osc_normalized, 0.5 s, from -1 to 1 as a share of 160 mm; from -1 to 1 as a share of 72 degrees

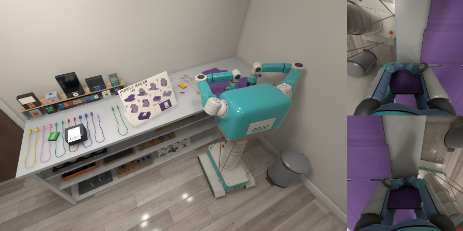R 385 -282 29, 1 0 -100, -83 55 -1, 3, tips 0 -8 122, 8 0 123, 0 8 122, -8 0 122. L 336 -58 28, -1 -1 -100, 55 84 -1, 3, tips 0 8 122, 8 0 123, 0 -8 123, -8 0 123. Base. Camera -615 736 973, 66 -19 -73, -28 -96 0

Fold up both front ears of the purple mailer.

[-0.054, 0.073, -0.003, -0.001, -0.001, -0.023, 1.00, 0.000, 0.000, 0.000, 0.000, 0.000, 0.000, 0.000, 0.000, 0.000, 0.000, 0.000, 0.000, -0.013, 0.085, -0.002, 0.001, 0.002, -0.019, 1.00, 0.000, 0.000, 0.000, 0.000, 0.000, 0.000, 0.000, 0.000, 0.000, 0.000, 0.000, 0.000, 0.000, 0.000, 0.000]
